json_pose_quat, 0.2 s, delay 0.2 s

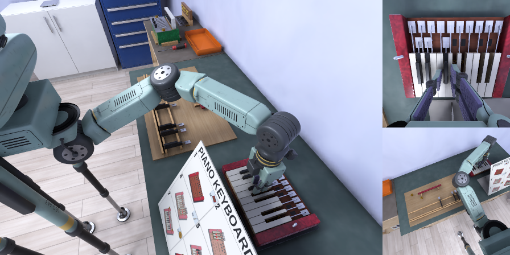R 753 -275 64, 3 0 -100, -1 -100 0, 19. Base. Camera 497 -503 641, 16 66 -73, 96 -28 -4
{"arm": {"position": [0.753, -0.275, 0.064], "rotation": [0.001, -1.000, 0.004, -0.014], "gripper": 0.019}, "base": [0.000, 0.000, 0.000]}

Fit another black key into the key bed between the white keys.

{"arm": {"position": [0.747, -0.249, 0.097]}}
